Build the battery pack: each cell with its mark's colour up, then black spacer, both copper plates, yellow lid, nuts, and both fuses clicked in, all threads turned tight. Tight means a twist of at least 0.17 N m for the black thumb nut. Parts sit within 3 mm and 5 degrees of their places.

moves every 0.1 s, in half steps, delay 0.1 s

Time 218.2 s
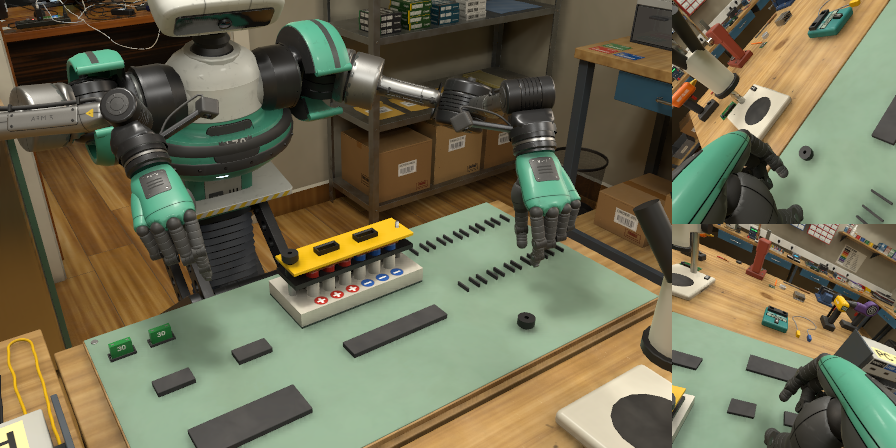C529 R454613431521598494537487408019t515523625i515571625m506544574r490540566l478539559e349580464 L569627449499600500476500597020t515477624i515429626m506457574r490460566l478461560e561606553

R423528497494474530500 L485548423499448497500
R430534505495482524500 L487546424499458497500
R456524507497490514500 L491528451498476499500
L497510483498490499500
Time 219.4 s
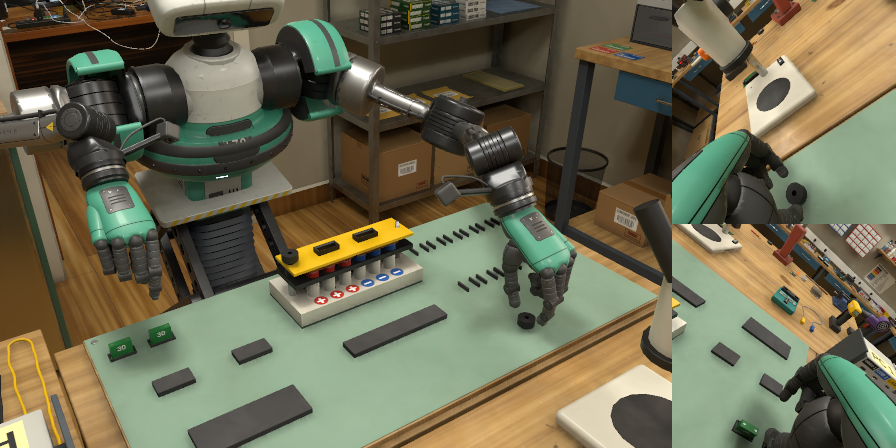C529 R440619431505600493552491415019t515523625i515571625m506544574r490540566l478539559e341587472 L566638435500600500440500580020t515477624i515429626m506457574r490460566l478461560e554609538

L500518500500478500500
L500518500
L502512501
hold
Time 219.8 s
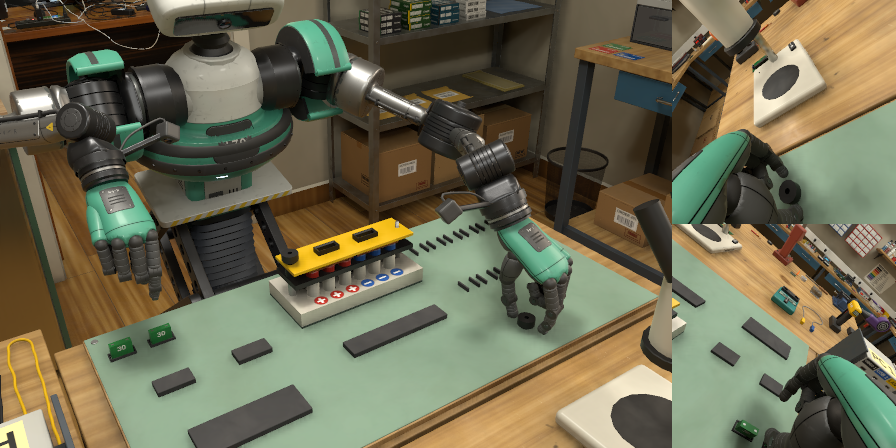C529 R440619431505600493552491415019t515523625i515571625m506544574r490540566l478539559e341587472 L566641435500600500432500574020t515477624i515429626m506457574r490460566l478461560e553610537

hold
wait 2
L499502502
hold
hold
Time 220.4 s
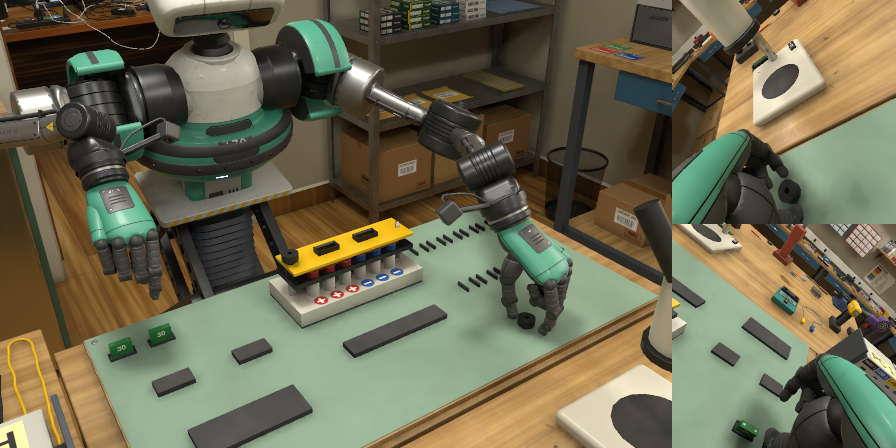C529 R440619431505600493552491415019t515523625i515571625m506544574r490540566l478539559e341587472 L566641435500600500433500574020t515477624i515428626m506457574r490460566l478461560e553610538

Li500501500
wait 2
Lt500495500i500506500
hold
Lt500495500i500507500
Lt501496500i501508499
Lt500496500i501509499
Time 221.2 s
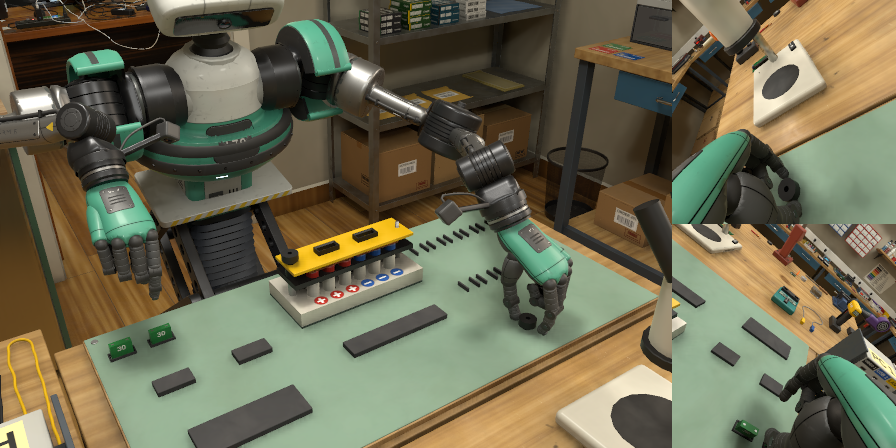C529 R440619431505600493552491415019t515523625i515571625m506544574r490540566l478539559e341587472 L566641435500600500433500574014t515472624i515431626m506457574r490460566l478461560e553610538

L499502502t500496500i501509499
Lt500499500i500505499
Lt501494498i501509497m500500498r500500499l501499498
Lt501489496i502513496m500500497r500500497
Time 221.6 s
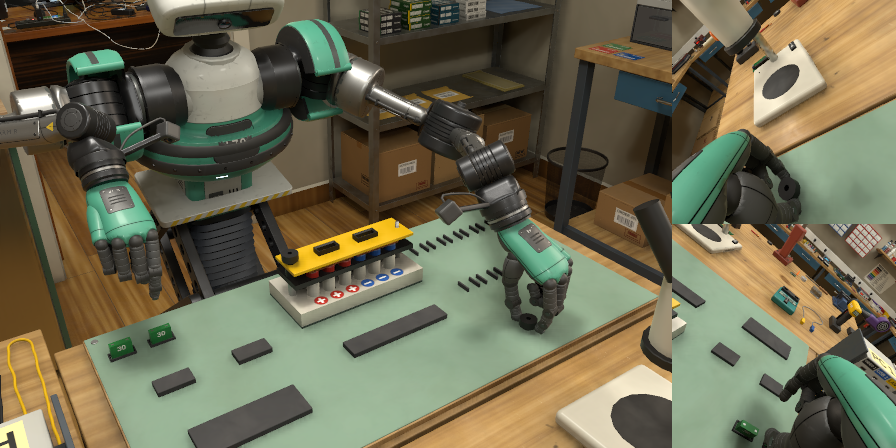C529 R440619431505600493552491415019t515523625i515571625m506544574r490540566l478539559e341587472 L566641435500600500433500574011t515471625i515434626m506457574r490460566l478461560e553610538

Lt501487496i502513496m500500497l501500497
L498486504502496501500t501487496i502513496m500500497r500500497l501500497
L495462506502492501500t501488497m500500497r500500497
L484432514501482498500t501490497i502511497m500500497r500500497l500500498e504470493
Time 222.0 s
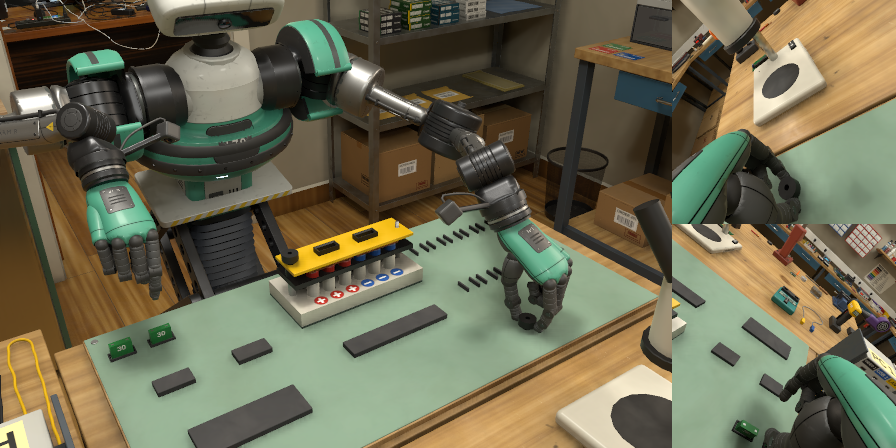C529 R440619431505600493552491415019t515523625i515571625m506544574r490540566l478539559e341587472 L566640435499600501431499573009t515470624i515436625m506457570r490460562l479461556e553609537

L470412525499468497500t501494499i501507499m500500497r500500497l500500498
L461404534498458499500i501506499m500500497l500500498
L457406537500450500500t501493498i501508498m500500497r500499498l500499498
L456422539502448501500t501491498i501509498m500500497
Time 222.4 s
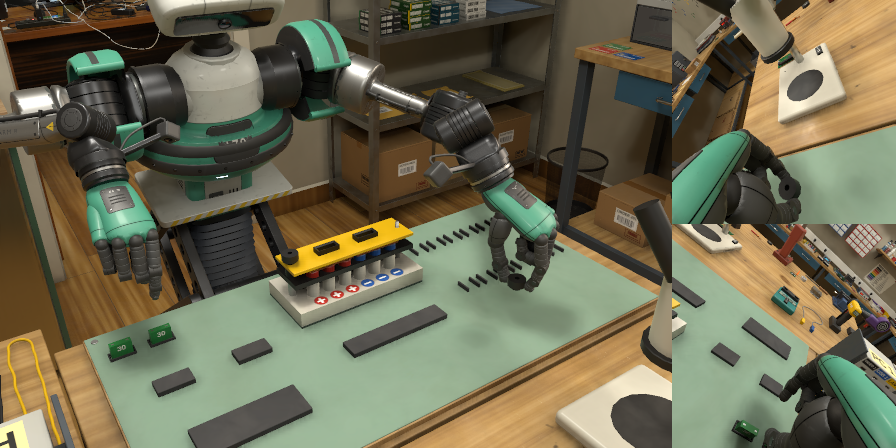C529 R440619431505600493552491415019t515523625i515571625m506544574r490540566l478539559e341587472 L560622441500600499416500554010t515471624i515435626m506456567r490460559l479461554e553602534

L457444537502448501500t501489497i501510497m500499498r500499498l500499499
L456460534500450500500t501488497i502512497m500499498l500499499e497434487
L456472534501448498500t501487496i502513496r499499498l500499499e505382503
L459480542501442498500l500499499e499362511
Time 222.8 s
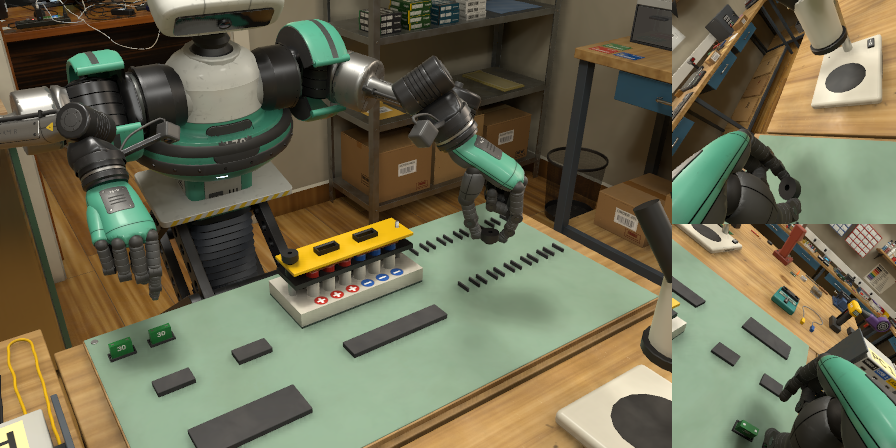C529 R440620431505600493552491415019t515523625i515571625m506544574r490540566l478539559e341586472 L551611448500600499402500520010t515470624i515436626m507455564r490459557l478459552e552588531

L458490544502440501500r500499499l500499499e480372504
Re500500500 L457496541501440503500r500499499e469392500
L457496541499440502500e461408494
L457500541500440500500e457424492
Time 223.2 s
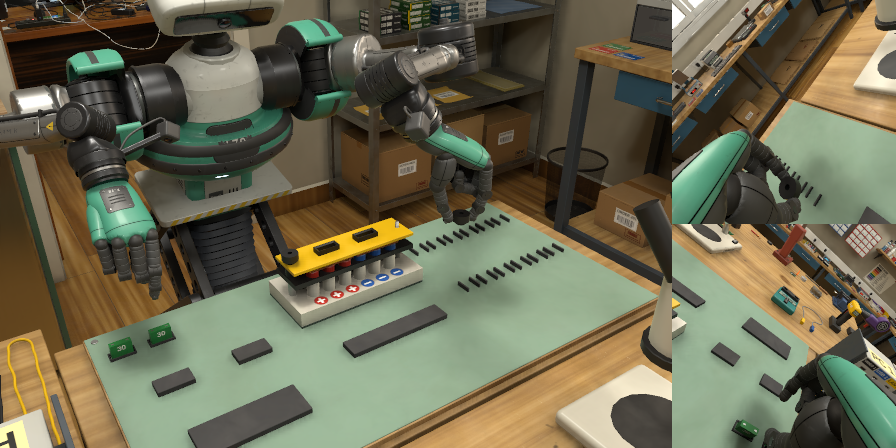C529 R440619431505600493552491415019t515523625i515571625m506544574r490540566l478539559e341587472 L542610457501600500402501478009t515470624i515436625m507455563r490457556l478458551e547565531

L457496541502440501500e455434491
L454498542501440503500e459446493
L448508546499442502500e468460497
L445522548502448501500e476472499
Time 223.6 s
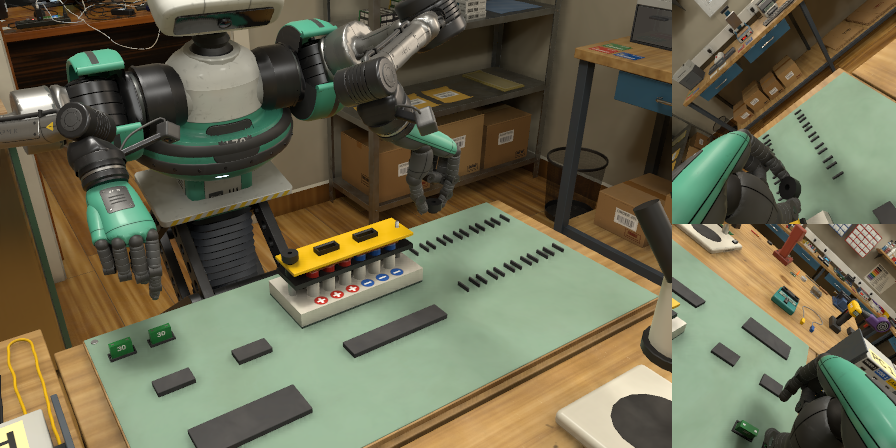C529 R440620431505600493552491415019t515523625i515571625m506544574r490540566l478539559e341587472 L533610466501600499421500439009t515470624i515436625m507455563r490457556l478458551e539554531

L454536539502462501500e478474500
L468542529502478501500e479476501
L483528516499490502500e488486501
hold
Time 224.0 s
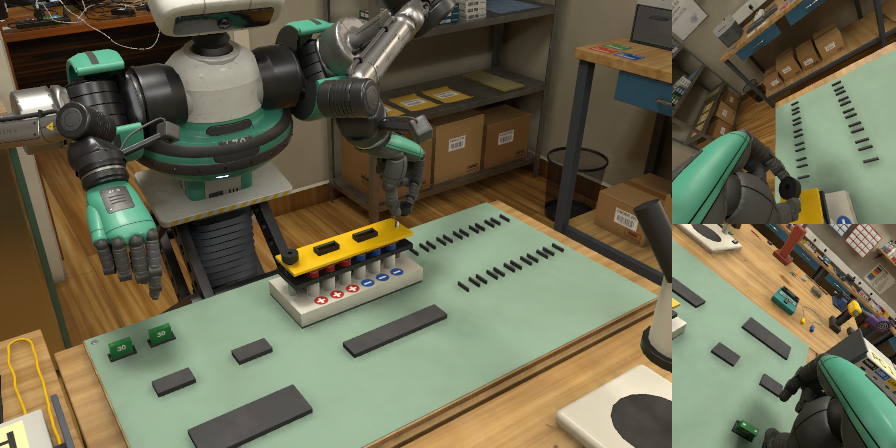C529 R440619431505600493552491415019t515523625i515571625m506544574r490540566l478539559e341586472 L525618474501600500437501422009t515470624i515436625m507455563r490457556l478458551e535549531

hold
L500500500502500501500t500493498i501508498m500499499
L497504501t500495499i501505499m500500501r500500501l501501501
L495508502501500498500r500500502e488492496
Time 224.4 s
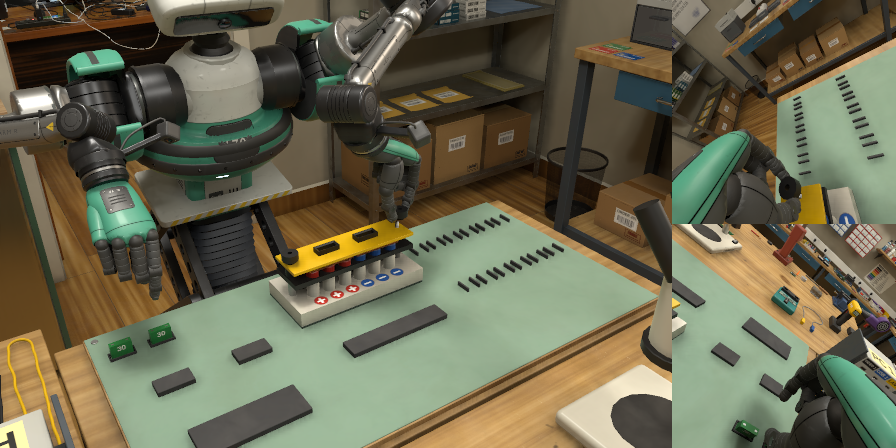C529 R440619431505600493552491415019t515523625i515571625m506544574r490540566l478539559e341586472 L524618474501600500438500422010t515470624i515436626m507455563r490457556l478458551e535549530

L495508502m500501502l501501502e484488496
L497506501m500500502e486490497
L500508500
L500506500
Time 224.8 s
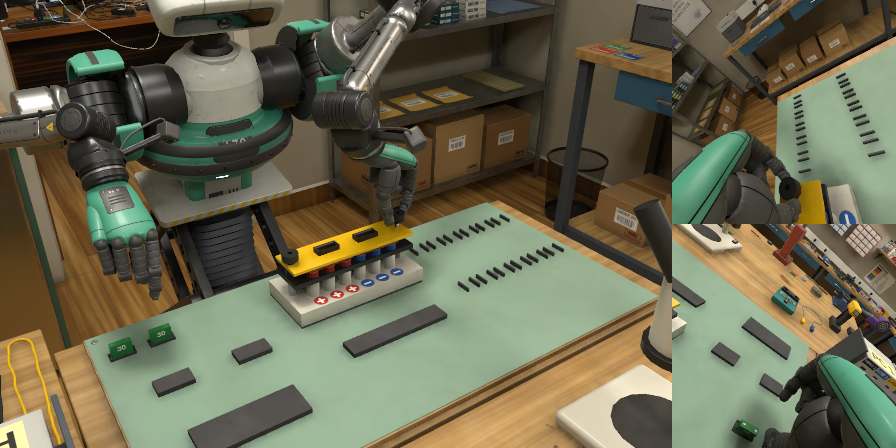C529 R440620431505600493552491415019t515523625i515571625m506544574r490540566l478539559e341587472 L524620474502600500438501422011t515471624i515436626m507456565r490457558l479459553e532548530

L500504500
hold
hold
L500500500500520500500
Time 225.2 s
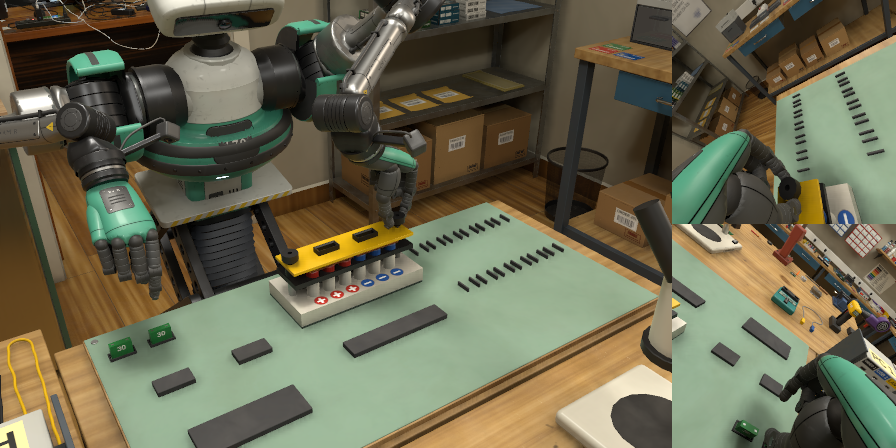C529 R440619431505600493552491415019t515523625i515571625m506544574r490540566l478539559e341587472 L524621474502600500438501422011t515471624i515436626m507455565r490457558l479459553e532548530

L502500501500542500500
L501500503500570500500e512480530
L501500503500592500500
L501500503500604500500t501494499r500501501
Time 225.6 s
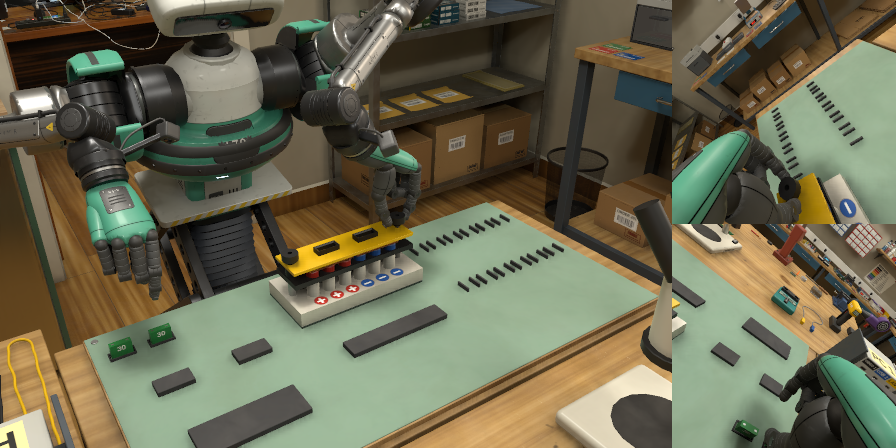C529 R440619431505600493552491415019t515523625i515571625m506544574r490540566l478539559e341586472 L524621474501600500409501459011t515471624i515435626m507455565r490457558l479459553e535545536

L502500501500606500500t501493498i501507498e542490568
L502500501500606500500t500492498i501509498m500500499r500500499l500500499e560514572
L500500500500606500500t500491497i502510497l500499499
L501500498499606502500t500490497i502512497m500500498r500499498l500499498
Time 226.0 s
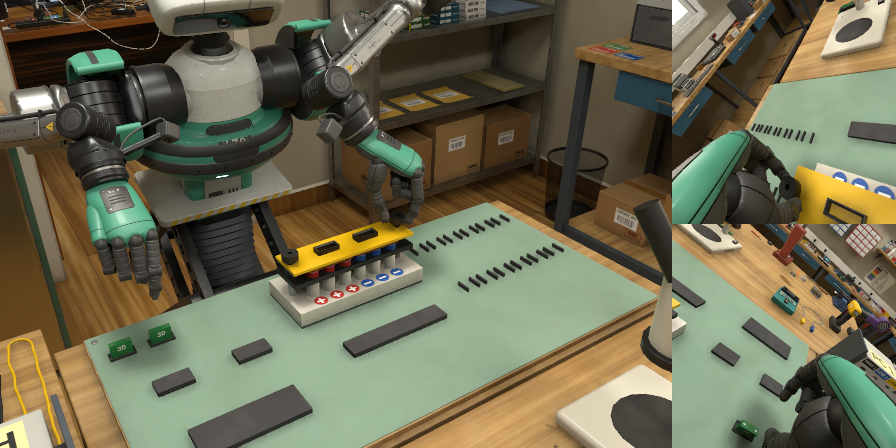C529 R440619431505600493552491415019t515523625i515571625m506544574r490540566l478539559e341586472 L524621474501600500406501534010t516470624i515435626m507455565r490458558l478459552e547547551

L501498498499606502500t500492498i502511497
L498498499500604500500t500496499i501506498
L498500499498604499500m500500501r500500501l500501501
L498500499497602501500t500495499i501507498
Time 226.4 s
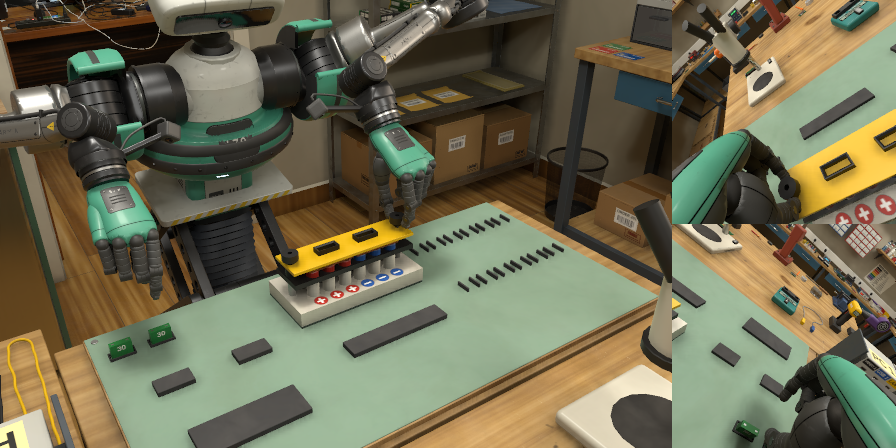C529 R440619431505600493552491415019t515523625i515571625m506544574r490540566l478539559e341586472 L524621474500600500456500590010t516470624i515435625m507455564r490457557l478458551e559558569

L500498500499598502500t500494499i501508499
L501498498500596500500t499493498i501509498
L502500496500594500500t500492498i502511497m500500499r500500499l501499500
L501500498500594500500t500490497i502511497l501499499e516558486
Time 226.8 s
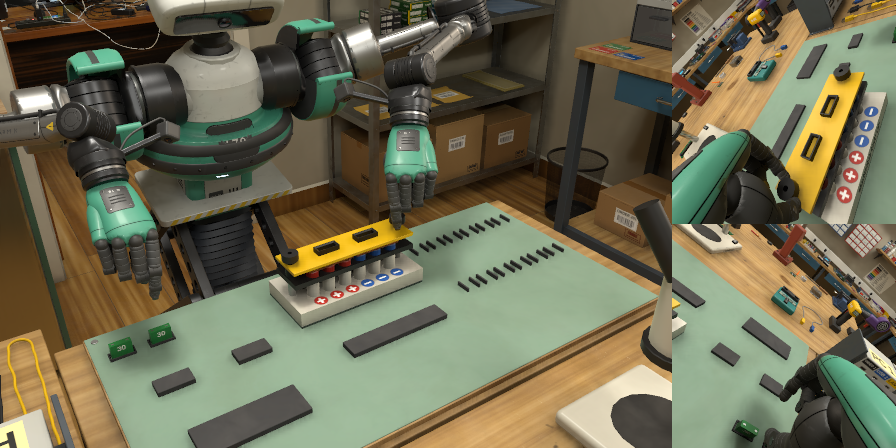C529 R440619431505600493552491415019t515523625i515571625m506544574r490540566l478539559e341586472 L524621474499600500524500597009t516470624i515436625m507456564r490458557l478459552e563569576

L501500498500598500500t500488497i502511497l500499499
L503500499499602502500t500487496r499499499
L501500498499604502500i501512497
L498500499500606500500t498488496m500499499
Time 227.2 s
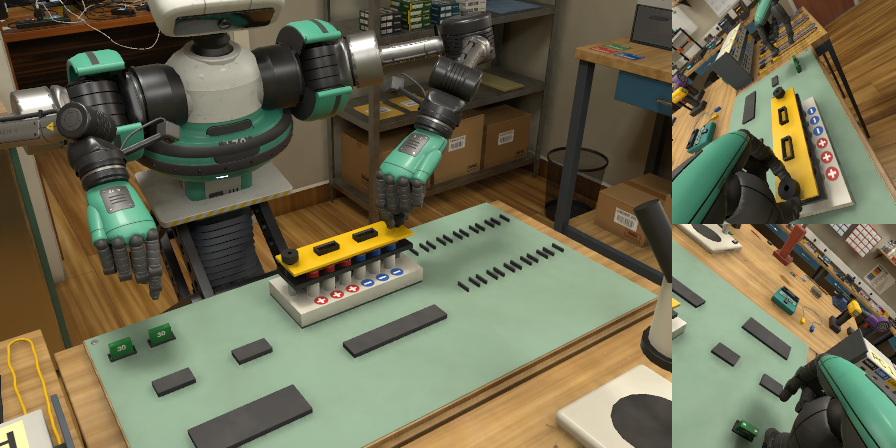C529 R440619431505600492552491415019t515523625i515571625m506544574r490540566l478539559e341587472 L524621473499600500582501558009t517469624i515436626m507456563r490457556l478458551e565577566

L498500499500608500500t498489497i502513496e483506409
L498500499500608500500
L498500499501608498500
L498500499501608498500e458492405
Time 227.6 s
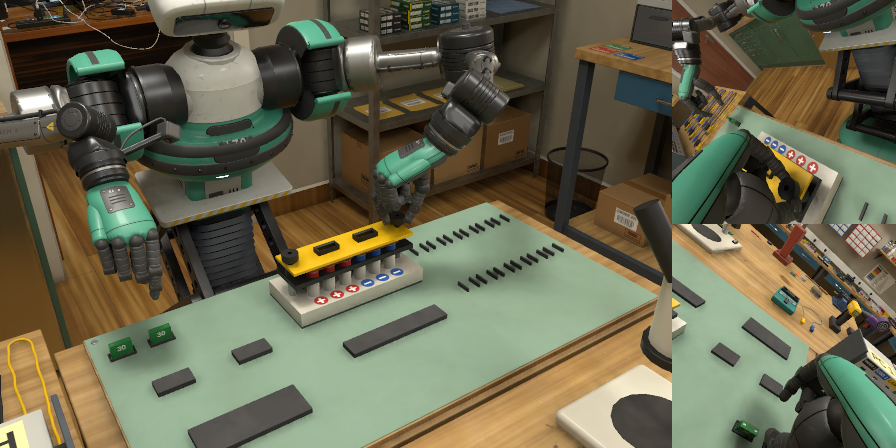C529 R440619431505600492552491415019t515523625i515571625m506544574r490540566l478539559e341587472 L524621473498600500599502484009t517470624i515437625m507455562r489457556l478458551e560579547

L497500501502608496500
L497500501502588496500e459486435
L498500499502548496500
hold
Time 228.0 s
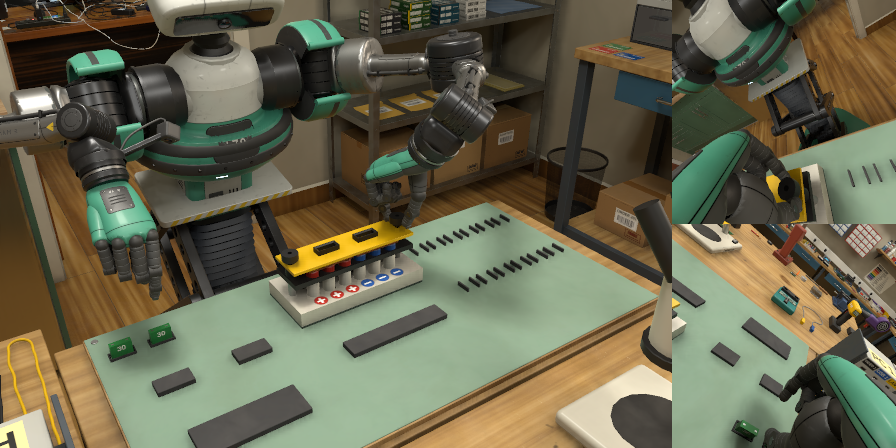C529 R440619431505600493552491415019t515523625i515571625m506544574r490540566l478539559e341586472 L523621473499600501574501432009t517470624i515437625m507455562r489457556l478458551e553577535

Lt497488496
hold
L500498500t499493498i501507498
L501498503498498499500t501500500i500501500
